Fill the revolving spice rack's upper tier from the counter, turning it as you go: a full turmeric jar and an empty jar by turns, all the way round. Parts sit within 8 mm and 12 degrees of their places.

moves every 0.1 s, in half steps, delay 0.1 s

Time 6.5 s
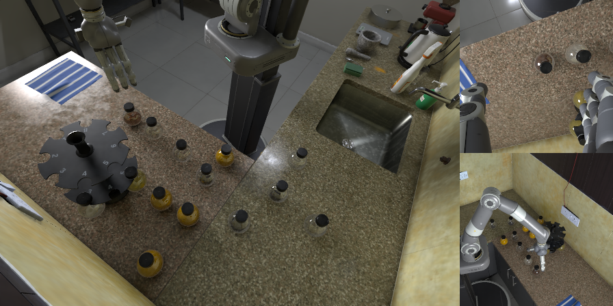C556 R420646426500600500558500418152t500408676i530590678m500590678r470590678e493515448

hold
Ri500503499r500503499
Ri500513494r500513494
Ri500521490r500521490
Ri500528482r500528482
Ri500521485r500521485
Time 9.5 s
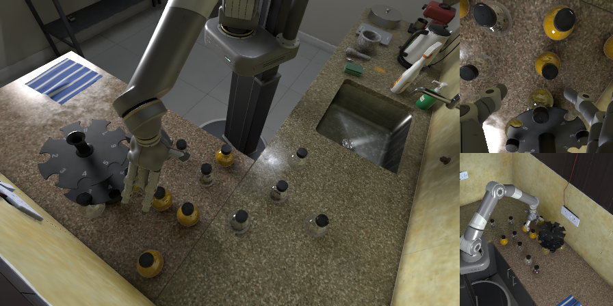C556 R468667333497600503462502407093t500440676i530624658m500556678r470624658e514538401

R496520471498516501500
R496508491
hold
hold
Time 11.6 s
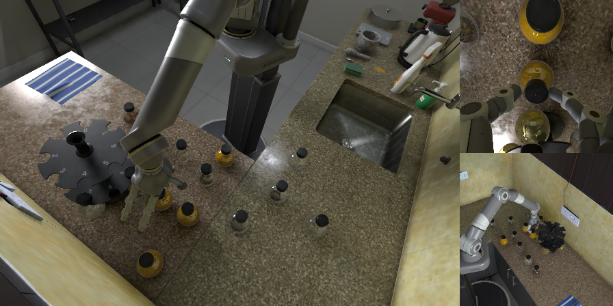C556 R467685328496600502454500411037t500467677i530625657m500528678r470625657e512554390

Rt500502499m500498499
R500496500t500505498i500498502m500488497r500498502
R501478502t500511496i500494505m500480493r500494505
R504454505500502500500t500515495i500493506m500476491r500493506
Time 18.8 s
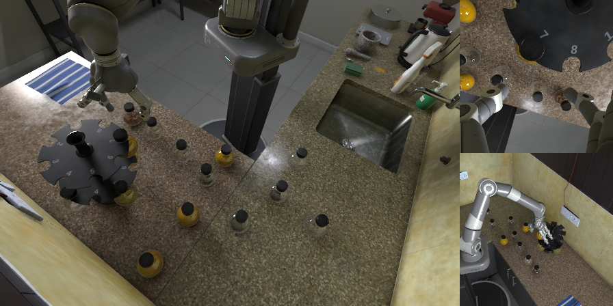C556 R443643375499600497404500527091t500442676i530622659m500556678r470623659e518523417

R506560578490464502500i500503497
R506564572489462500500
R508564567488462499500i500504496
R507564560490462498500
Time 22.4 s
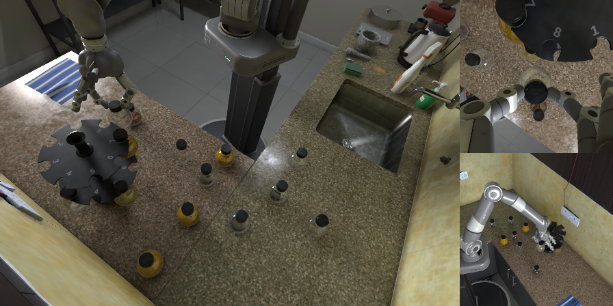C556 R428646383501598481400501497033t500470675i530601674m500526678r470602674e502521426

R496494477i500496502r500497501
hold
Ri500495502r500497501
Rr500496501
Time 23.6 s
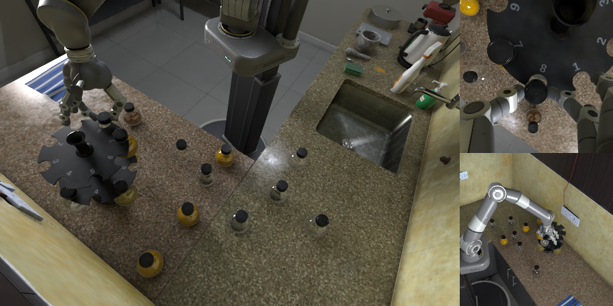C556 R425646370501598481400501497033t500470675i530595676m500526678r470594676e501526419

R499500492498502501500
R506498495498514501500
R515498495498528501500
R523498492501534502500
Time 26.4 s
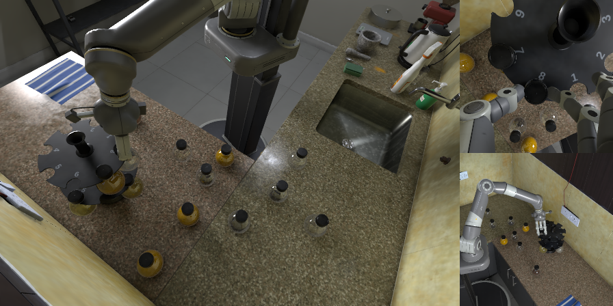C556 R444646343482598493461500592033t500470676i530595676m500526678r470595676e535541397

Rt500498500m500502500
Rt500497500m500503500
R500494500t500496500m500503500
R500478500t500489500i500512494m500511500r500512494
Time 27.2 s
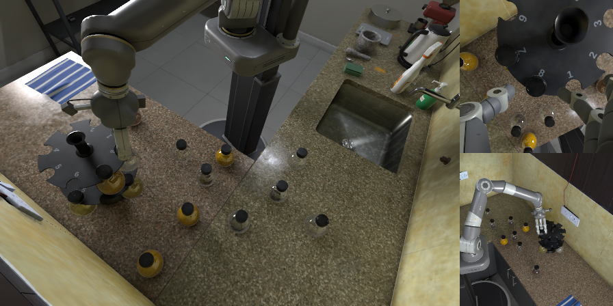C556 R445639344482598492460500592076t500449676i530611668m500549678r470612666e536539400

R571496492500478500500i500511491r500510492
R592508485500474500500
R605520475500472500500i500503497
R609530464502474499500i500502499
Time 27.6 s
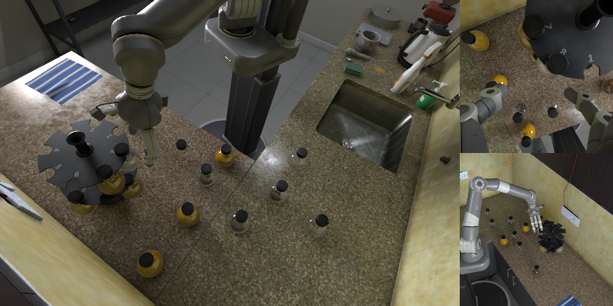C556 R462639341483598489445500584092t500441676i530623658m500556678r470623658e543534406

R605538460502476499500
R597548457500472500500
R583556454499468498500
R558566454499464498500
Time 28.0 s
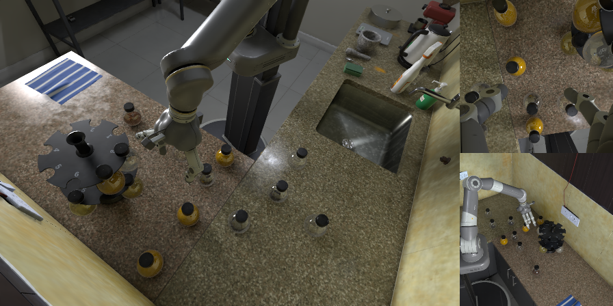C556 R487651330486598486426499567092t500441676i530625657m500556678r470624657e553536406

R533574452499460498500e485534463
R515578454499460498500e471538456
R499574459497464499500
R492558468497472499500
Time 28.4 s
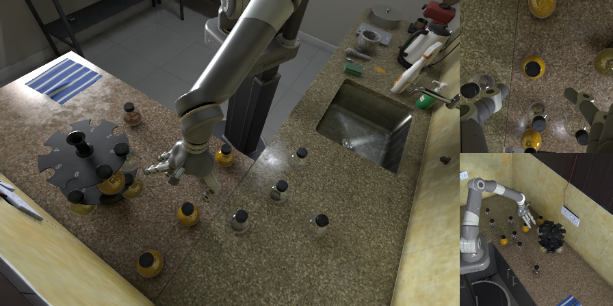C556 R492666321491598483411499545092t500441676i530625657m500556678r470624657e550542400

R495538478497482499500
R498518490497492499500
R499504498
hold
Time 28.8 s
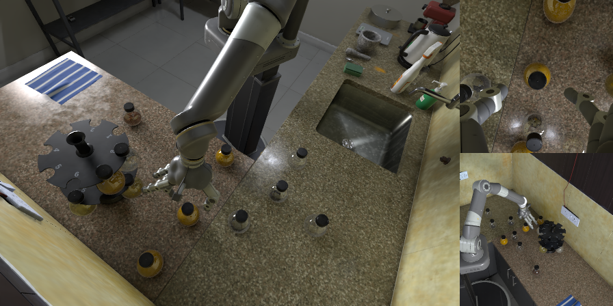C556 R492673317493598482406500535092t500441676i530625657m500556678r470624657e544547394

R498498501500500500500
hold
R497504499t500504500m500496500
R497522497t500512500m500488500
R493542494
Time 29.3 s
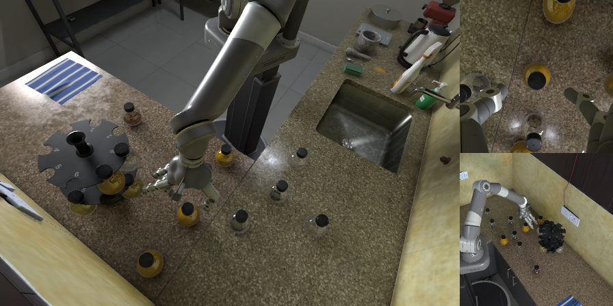C556 R492673317493598481406500535092t500441676i530625657m500556678r470624657e544547394

R495548494t500511500m500488500
R497542493t500511500m500488500
R498528495t500511500m500488500
R499518498t500512500m500488500
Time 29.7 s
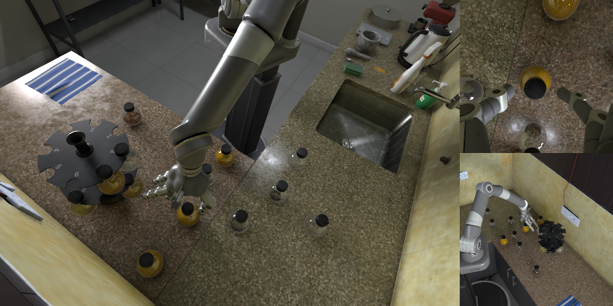C556 R491684315494598482406500535062t500455676i530625657m500540678r470624657e541554389

Rt500512500m500488500
Rt500512500m500495500
Rt500505500m500495500
R500500500t500505500m500496500
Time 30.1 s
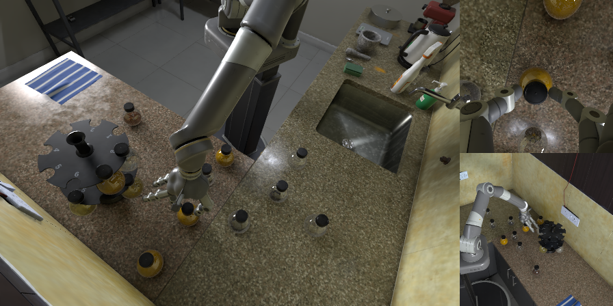C556 R490685315493598482406500535039t500467676i530625657m500529678r470624657e541554389

Rt500502499m500494498
R500496500t500508498i500497503m500486496r500495505
R498478501t500514495i500493506m500479492r500493506
R499456507t500515495i500491508m500478492r500493506
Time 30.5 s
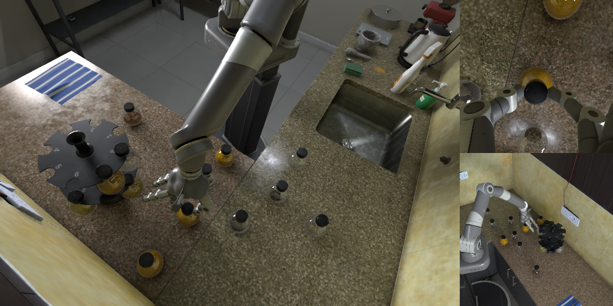C556 R490685315494598482406500535034t500469676i530624658m500527678r470623659e541553390

R501434526500502500500t500516495i500492507r500491507
R502420549500504500500i500492506r500493505
R501414570500506500500i500492506m500478493r500496503
R498418584502508499500i500494504r500498501
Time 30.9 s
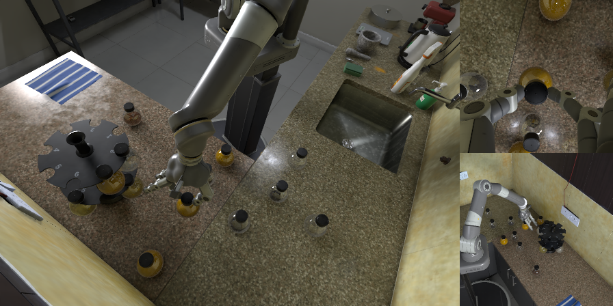C556 R490669323493598481407500537033t500470675i530613667m500526678r470609670e544539400

R487422589503506501500i500494504e513430573
R476424589503506501500i500497502e503436575
R462430587i500497502m500478492r500497502e488442571
R446436585502504499500t500514496r500495503e477450565
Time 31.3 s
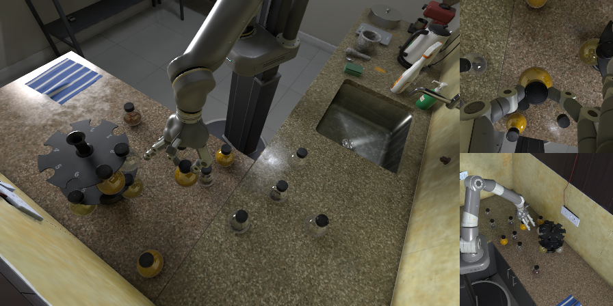C556 R487652342491598481409500541033t500470675i530607671m500527678r470608670e544524417

R429448582
R419460578
R407476570502498499500
R401490562502496499500r500498501
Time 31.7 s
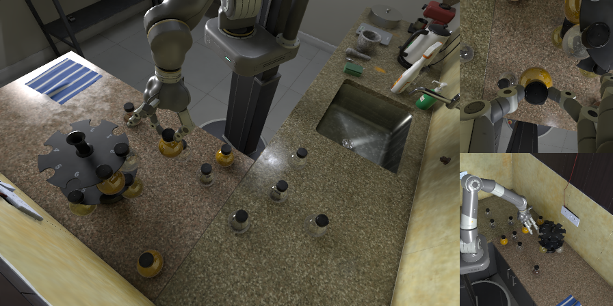C556 R473642358492598481409500542033t500470675i530606672m500527678r470603673e537517427

R400510551503496501500
R407522537503496501500
R428522521500496500500
R451514509r500498501
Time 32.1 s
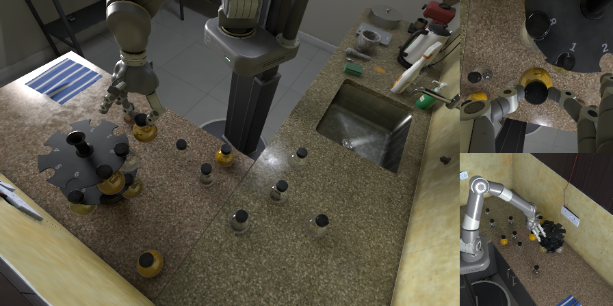C556 R452644369493598482408500539033t500470675i530606672m500527678r470602674e524518425

R476504504501498502500
R494500501
hold
hold
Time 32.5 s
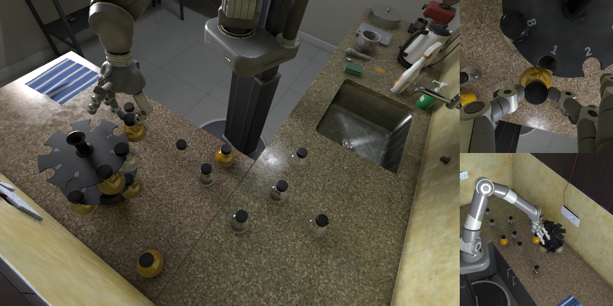C556 R445646370493598482407500537033t500470675i530606672m500527678r470600674e520520422

hold
R491498491
R482498480500502500500
R474500472
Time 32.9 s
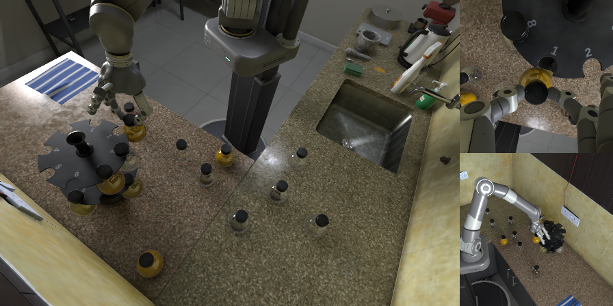C556 R444645370492598482407500538033t500470675i530606672m500527678r470600674e520520421

R472500471e489522470
R474500477
R481500482498500501500
R488498488
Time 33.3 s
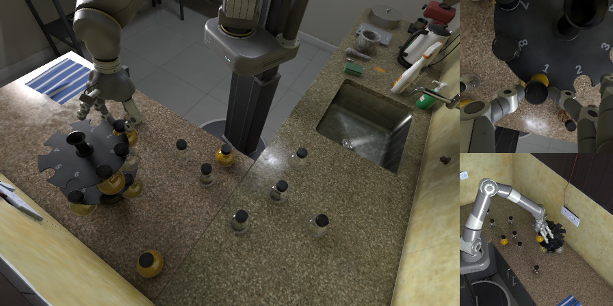C556 R438646363493598482408500538033t500470675i530606672m500527678r470600674e517525414

R492498493498502501500
R503498492500514500500
R512498488500528500500
R518498481498532501500
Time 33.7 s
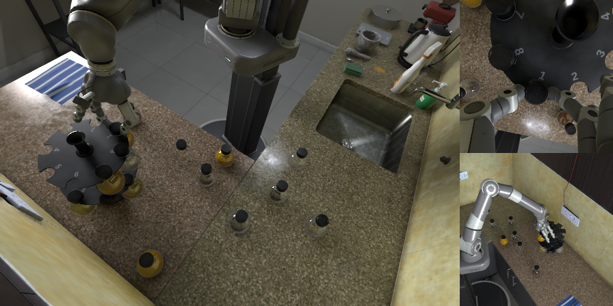C556 R437646361491598482411500545033t500470675i530606672m500527678r470600674e519527412

R520500476500532500500
R520500471500534500500
R519500465501534502500
R518500461501532502500
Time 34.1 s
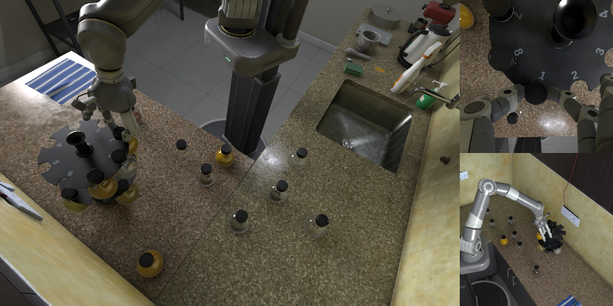C556 R441646355487598485426500567033t500470675i530606672m500527678r470600674e527531407

R513500461500532500500
R508500464500532500500
R503500468500532500500
R504500474498532501500
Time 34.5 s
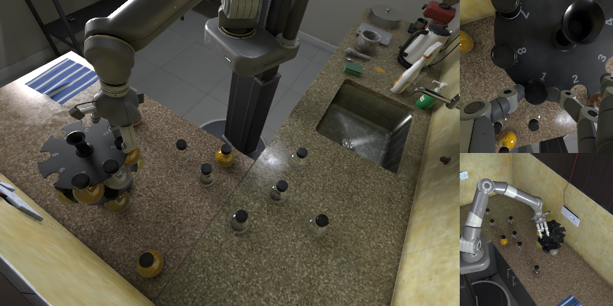C556 R444646347484598490445500584033t500470675i530606672m500527678r470600674e533538400

R503500481498530501500
R500498491500518500500
R499500498500506500500
hold
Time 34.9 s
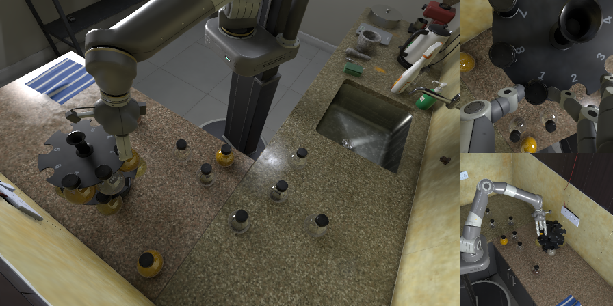C556 R445646343482598492461500592033t500470675i530606672m500527678r470600674e535542397

hold
hold
Rt500512497m500481494r500499500
R500502500t500505499m500492498
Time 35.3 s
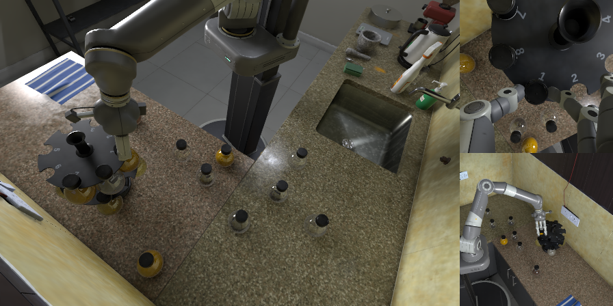C556 R444646343481598492461500592033t500470676i530606672m500527678r470600675e535542397

Rt500499500m500501500r500501500
Rt500498500m500502500r500501500
Rt500497500m500503500
R499494503t500496500m500503500
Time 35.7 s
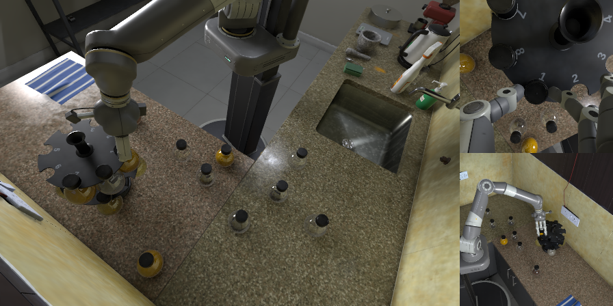C556 R444646343481598492461500592038t500468676i530606672m500529678r470600675e535542397

R499480503t500489500i500508495m500511500r500510494e505498502
R500466500t500482500i500513490m500518500r500513492
R503468501t500476500i500514490m500524500r500514491
R506478504501502497500i500510492m500519500r500511492
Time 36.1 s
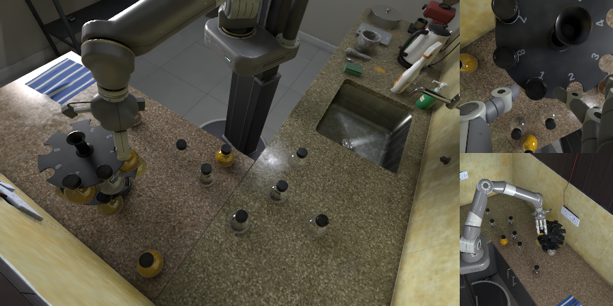C556 R444641343481598492461500592061t500457676i530613666m500541679r470610669e536541398

R520496515503508497500i500508493r500510492
R536514526502514495500r500509492
R553534540502522490500i500504496r500507494
R562550551503526488500r500505496
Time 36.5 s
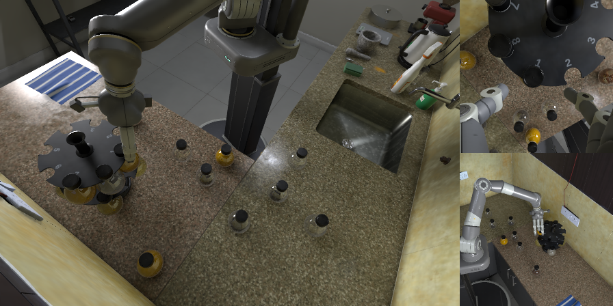C556 R450642348484599494469500595091t500442676i530623658m500556679r470621660e539539400

R563562557505526487500
R562566560504528485500
R558568562502528486500
R557568564502528486500
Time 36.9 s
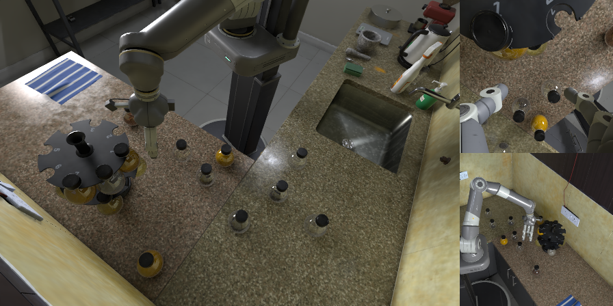C556 R465656361494600499490500599092t500441676i530624657m500556679r470625657e546540401

R555564563501526487500
R552560558501524488500
R540544546500518491500e509508496
R526530530499512494500
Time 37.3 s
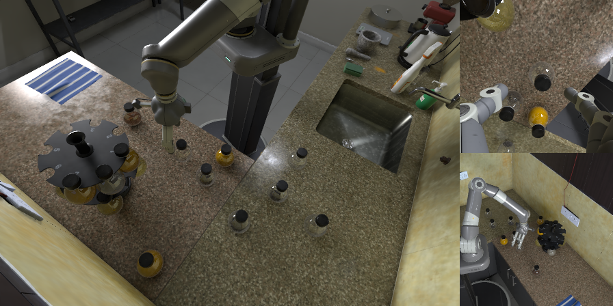C556 R477671375504600499511500599092t500441676i530624657m500557679r470625657e549541400

R513514514
hold
hold
R502524499t500508500m500492500
